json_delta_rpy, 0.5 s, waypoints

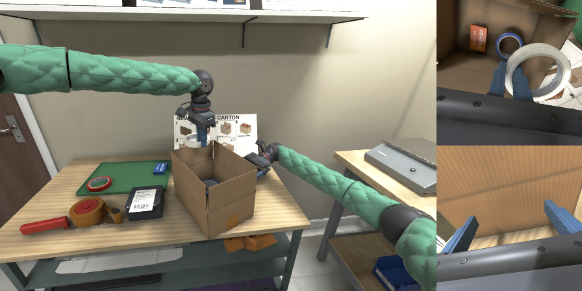R 861 -82 98, -56 80 -20, 82 57 0, 108. L 820 71 259, 0 0 -100, 82 57 0, 13. Base. Camera 158 1 572, 90 2 -44, 2 -100 0

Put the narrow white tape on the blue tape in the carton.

{"right": {"position": {"x": 0.1, "y": 0.0, "z": 0.3}, "rotation": {"roll": -0.1, "pitch": 0.0, "yaw": 0.0}}, "left": {"position": {"x": -14.2, "y": -43.8, "z": -89.7}, "rotation": {"roll": 0.3, "pitch": -0.6, "yaw": -0.1}, "grip": 0.07}, "base": {"forward": -0.2, "left": 0.1, "turn_left": 0.0}}
